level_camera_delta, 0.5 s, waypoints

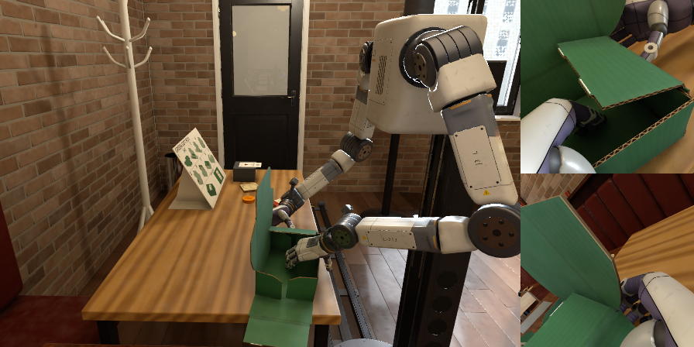R 59 542 985, 18 22 -96, -98 -7 -20, 75, tips 13 0 124, 21 90 125, 4 89 125, -13 85 122, -28 87 109. L 151 593 882, 10 94 33, 93 3 -37, 96, tips 16 8 123, 21 -106 124, 3 -106 125, -12 -108 121, -29 -104 102. Base. Camera 1413, 0 33 95, 100 0 0

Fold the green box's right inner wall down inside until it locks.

R492502491500502500513t503496501i500508500m500508500r500513500l500511497 L509526494496500485499t500500500i500500500m496488499r494526504l500500500 B500500500
